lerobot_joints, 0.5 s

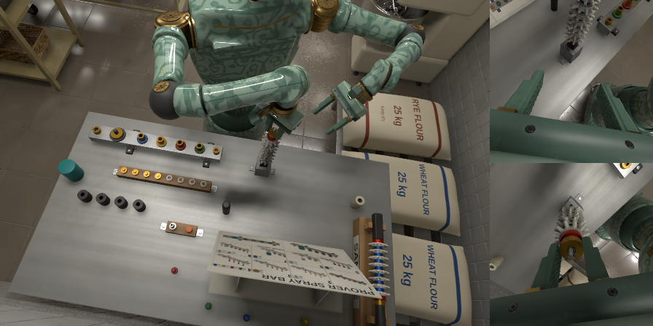R joints 114 15 -78 93 -125 133 90, 461 -31 281, 1 -2 -100, -85 -52 0, 28. L joints 86 65 -64 124 -90 73 -47, 437 147 234, 11 -70 -70, -99 -15 -1, 70. Torso joints 258. Base. Camera 850 -275 1029, -38 17 -91, 27 96 6
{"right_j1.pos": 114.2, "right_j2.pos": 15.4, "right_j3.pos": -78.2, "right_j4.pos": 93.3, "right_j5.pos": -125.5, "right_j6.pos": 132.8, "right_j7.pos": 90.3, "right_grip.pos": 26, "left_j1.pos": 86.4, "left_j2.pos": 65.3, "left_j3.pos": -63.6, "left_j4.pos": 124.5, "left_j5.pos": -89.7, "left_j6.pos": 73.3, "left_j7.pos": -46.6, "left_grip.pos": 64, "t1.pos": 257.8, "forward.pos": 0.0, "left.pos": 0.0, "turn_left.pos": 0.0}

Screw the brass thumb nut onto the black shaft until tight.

{"right_j1.pos": 112.4, "right_j2.pos": 14.9, "right_j3.pos": -76.0, "right_j4.pos": 93.0, "right_j5.pos": -129.2, "right_j6.pos": 136.3, "right_j7.pos": 111.9, "right_grip.pos": 40, "left_j1.pos": 86.4, "left_j2.pos": 65.3, "left_j3.pos": -63.6, "left_j4.pos": 124.5, "left_j5.pos": -89.7, "left_j6.pos": 73.3, "left_j7.pos": -46.6, "left_grip.pos": 64, "t1.pos": 257.7, "forward.pos": 0.0, "left.pos": 0.0, "turn_left.pos": 0.0}
